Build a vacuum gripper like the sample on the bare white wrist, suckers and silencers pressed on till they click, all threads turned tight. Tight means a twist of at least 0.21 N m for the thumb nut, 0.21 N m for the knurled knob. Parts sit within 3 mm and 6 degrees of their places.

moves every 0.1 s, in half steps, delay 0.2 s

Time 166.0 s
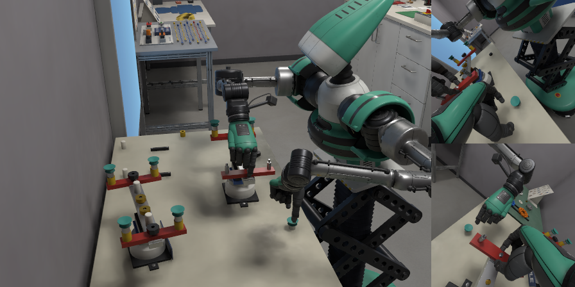C526 R522661525500600499516499401010t516529624i515563625m507544563r490543556l478542551e510632631 L548679501501600501510501401029t515484624i515423625m507457574r490460566l479461559e628633459

hold
hold
hold
hold
Rt501513496i503485495
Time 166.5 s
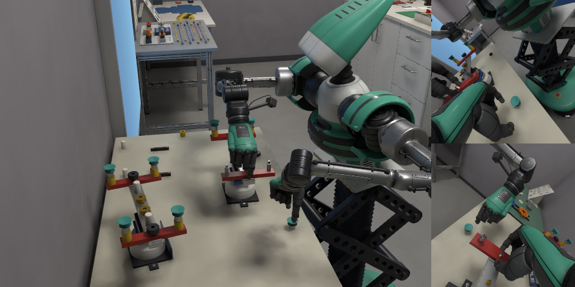C526 R522661525500600499516499401010t516529624i515563625m507544563r490543556l478542551e510632631 L548679500501600501510501401029t515484624i515423625m507457574r490460566l479461559e628633459

Rt500499500i500499500
Ri500501500
Rt500499500i499502500
Rt500499500i500502500
R502494502t500498500i500502500
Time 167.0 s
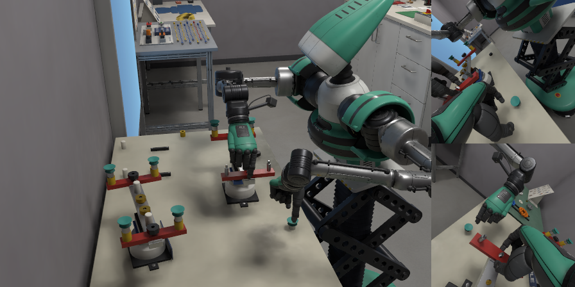C526 R522661525500600499516499401013t516526624i515564626m507544563r490543556l478542551e510632631 L548679501501600501510501401029t515484624i515423625m507457574r490460566l479461559e628633459

R502478502t500492500i500508500m500500503r500500503l501498502
R501458508500498500500t500490500i500512500m500500506r500499504l500499503
R506444530500488500500m500500507r500498507l500498506
R512440559500478500500t499496500m500500506e501480542
R517448585500470500500m500499505r500501503l500500502e502492560
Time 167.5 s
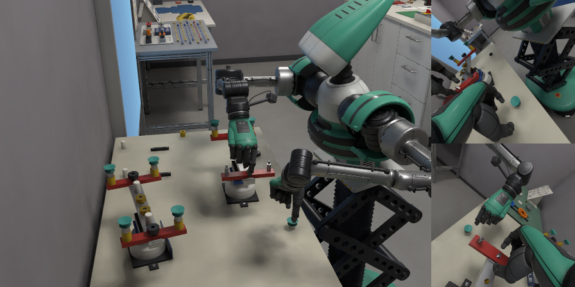C526 R522657525500600499517499401025t516519624i515573626m507544566r490542559l478540553e510630631 L548679501501600501510501401029t515484624i515423625m507457574r490460566l479461559e628633459

R519460601500466500500r500500502l501500502e504506568
R521472610502462498500m500500502r500500502e507514573
R523478612502460498500r500499502
R523480612502458498500l500500501
R523486612502458498500
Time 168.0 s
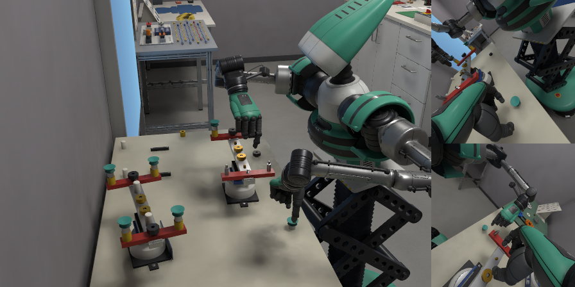C526 R525645547499600498542498409031t515515624i515578626m507543573r490541565l479539558e510630646 L548679501501600501510501401029t515484624i515423625m507457574r490460566l479461559e628633459

R521488612502460498500
R521492614504460500500
R523496614504458500500e528512562
R523500612502458498500e532512562
R523508612502460498500e538514565
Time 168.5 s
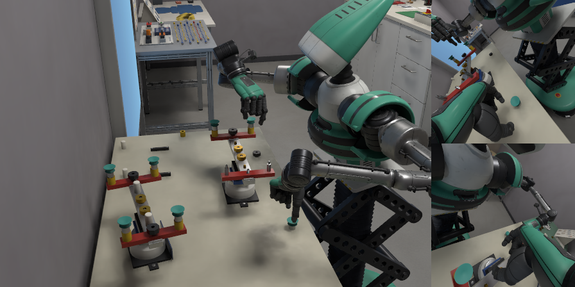C526 R529641576499600498571499430031t515515624i515578626m507544574r490540566l479539559e515635664 L548679501501600501510501401029t515484624i515423625m507457574r490460566l479461559e628633459

R523518612504460498500e544516565
R521534606504462498500
R520552597502464498500
R515576579502470498500
R512594559504478500500
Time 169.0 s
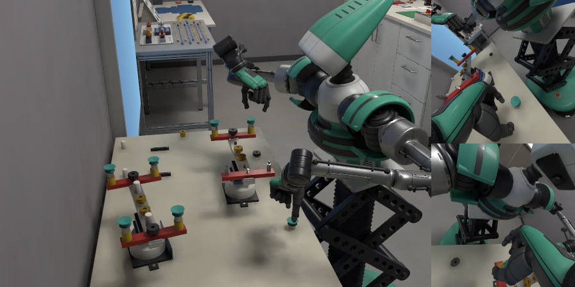C526 R533645605499600498591500459031t515515624i515578626m507544574r490540566l479539559e525639682 L548679501501600501510501401029t515484624i515423625m507457574r490460566l479461559e628633459

R508606537504486500500
R505608520502492500500
R501602510
R502590504500498500500e521508513
R502568502
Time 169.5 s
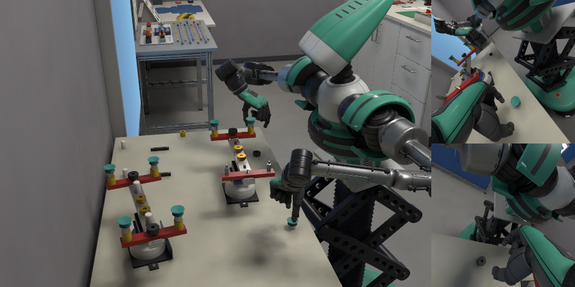C526 R535669619500600499597500475031t515515624i515578626m507544574r490540566l479539559e539644695 L548679501501600501510501401029t515484624i515423625m507457574r490460566l479461559e628633459

R500546500
R500522500
hold
hold
hold
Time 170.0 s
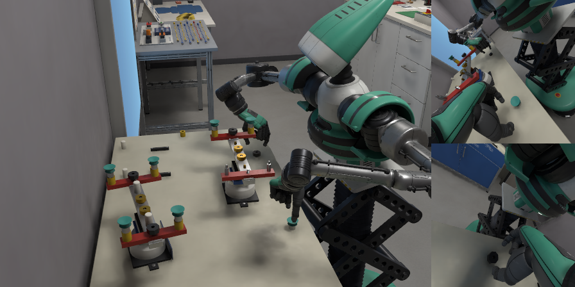C526 R535685619500600499597500476031t515515624i515578626m507544574r490540566l479539559e542646697 L548679501501600501510501401029t515484624i515423625m507457574r490460566l479461559e628633459

R502518500t500505500i500494500
R502536498
R502542500i500494500
R500538500t500504500i500494500
R500526500i500494500
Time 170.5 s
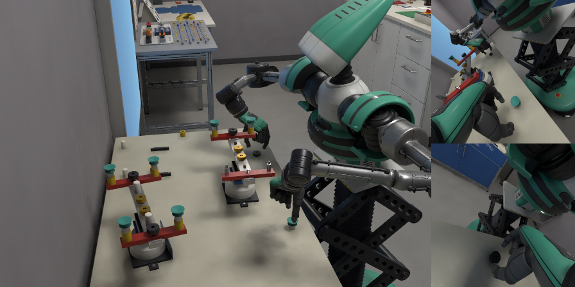C526 R535689619500600499597500476025t515519624i515574626m507544574r490540566l479539559e542647697 L548679501501600501510501401029t515484624i515423625m507457574r490460566l479461559e628633459

R502514498t500504500i500494500
Rt500504500i500494500
R500500500t500504500i500494500
Rt500501500i500497499
Rt500507498i501492497m500500499r500500499
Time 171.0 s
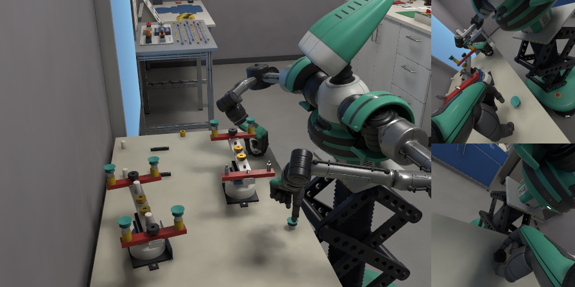C526 R535695619500600499597500476017t515523624i515566626m507544574r490540566l479539559e543649697 L548679501501600501510501401029t515484624i515423625m507457574r490460566l479461559e628633459

Rt501514496i502486495m500500497r500500497l500500497
Rt502518496i503484495l501500497
R500496500t502517496m500500497r500500497
R500478500t502517496m500500497r500500497l501501498
R500456500i502484495m500500497l500500498
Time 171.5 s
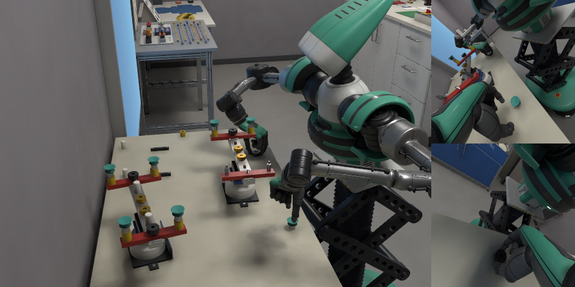C526 R535695619500600499597500476014t515525624i515563625m507544571r490540563l479539557e543649697 L548679501501600501510501401029t515484624i515423625m507457574r490460566l479461559e628633459

R500430500m500500497r500500497l500500498
R500412498500500498500m500500497l500500498
R500398496500502498500m500500497r500501497l500501498
R499392492e471480484
R497388486500502500500t503517496m500500497l500501498
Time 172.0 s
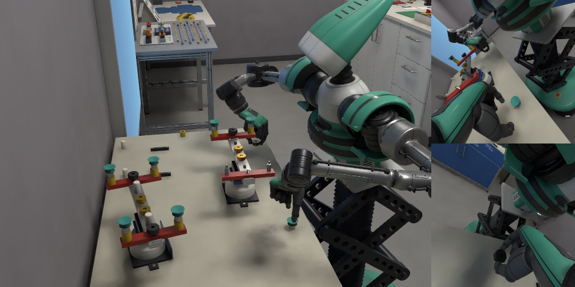C526 R535682619500600499597500476014t514525624i516563625m507544567r490540559l479540554e541646697 L548679501501600501510501401029t515484624i515423625m507457574r490460566l479461559e628633459

R495390478500504500500m500501498r499501498
R494396464500506498500
R489406447500508498500
R485420427500512500500e429476423
R482436411500514500500e433470415
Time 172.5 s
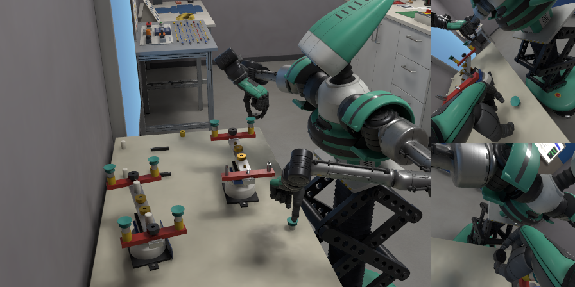C526 R535653614500600499596500473014t515525624i516563625m507545563r490542556l478541551e531642689 L548679501501600501510501401029t515484624i515423625m507457574r490460566l479461559e628633459

R481456399500516500500e441472414
R481472393500518500500e451476415
R479484390500518500500e459480415
R477490388498518500500e467480416
R477498388498518500500e475482420
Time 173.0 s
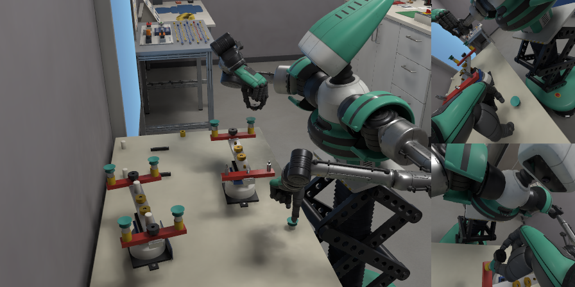C526 R531639591500600500592500461014t515525624i516563625m507545563r490542556l478541551e516636666 L548679501501600501510501401029t515484624i515423625m507457574r490460566l479461559e628633459

R479504388498518502500
R479508388498518502500
R477512388498520502500
R477516388500520502500
R477520388500518502500e499486418
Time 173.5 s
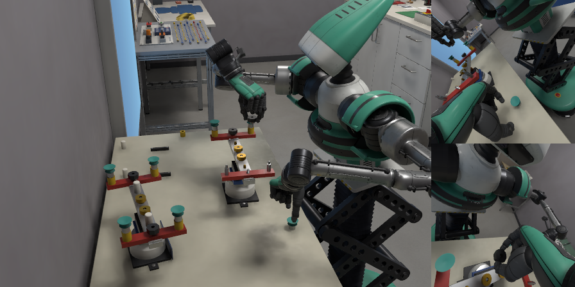C526 R527638563501600500585499448014t515525624i516563625m507545563r490542556l478541551e510631644 L548679501501600501510501401029t515484624i515423625m507457574r490460566l479461559e628633459

R479524390498518502500e505486424
R479530394498518502500e509492426
R484540413498514502500e510502441
R486552433498510502500
R490548461498508502500
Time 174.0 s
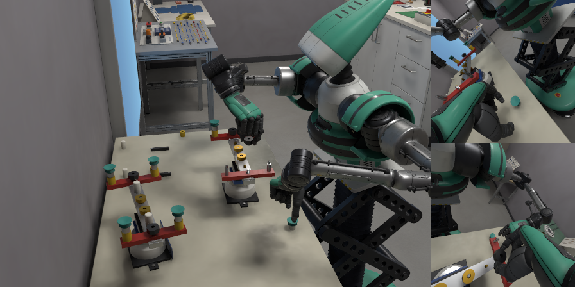C526 R523643534501600501576500435014t515525624i516563625m507545563r490542556l478541551e512627623 L548679500501600501510501401029t515484624i515423625m507457574r490460566l479461559e628633459

R495542484
R498524498
hold
hold
hold
